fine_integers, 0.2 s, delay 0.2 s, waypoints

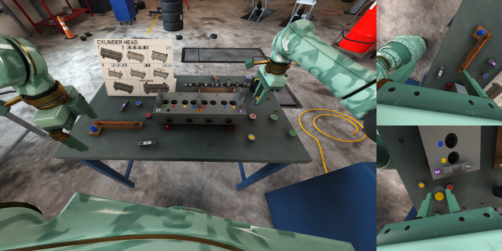R 569 -214 181, -2 0 -100, 99 13 -1, 32. L 301 344 216, 1 0 -100, 94 34 1, 110. Base. Camera 134 11 530, 59 9 -80, 15 -99 0
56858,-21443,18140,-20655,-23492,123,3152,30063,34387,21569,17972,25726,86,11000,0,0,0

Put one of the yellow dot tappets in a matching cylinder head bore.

60528,-13834,18394,-20625,-23488,-33,2169,30013,34407,21565,17968,25719,71,11000,-1,0,0
